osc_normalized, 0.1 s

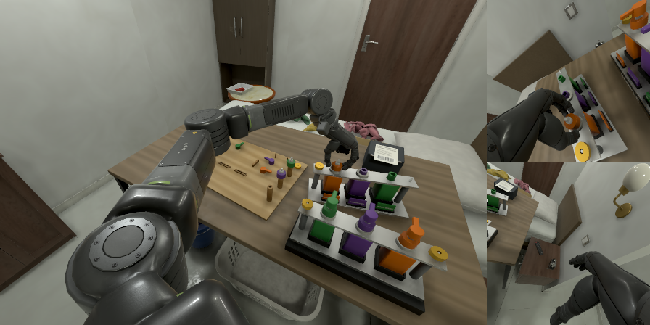R 365 -334 1191, 0 0 -100, 100 0 0, 96, tips 15 -12 123, 21 106 124, 4 106 125, -13 107 122, -28 104 102. L 590 312 980, 0 1 -100, -68 74 1, 33, tips 15 -23 125, 24 -70 126, 7 -71 126, -10 -40 66, -21 -39 59. Base. Head 54 37. Camera 62 71 1397, 44 65 -62, 81 -59 -3

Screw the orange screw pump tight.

[0.000, 0.000, 0.000, 0.000, 0.000, 0.000, -1.00, 0.000, 0.000, 0.000, 0.000, 0.000, 0.000, 0.000, 0.000, 0.000, 0.000, 0.000, 0.000, 0.000, 0.000, 0.000, -0.003, -0.001, -0.002, 0.011, -0.003, 0.247, 0.31, 0.000, 0.000, 0.000, 0.000, 0.000, 0.000, 0.000, 0.000, 0.000, 0.000, 0.000, 0.000, 0.000, 0.000, 0.000, 0.000, 0.000, 0.000, 0.000, 0.000]
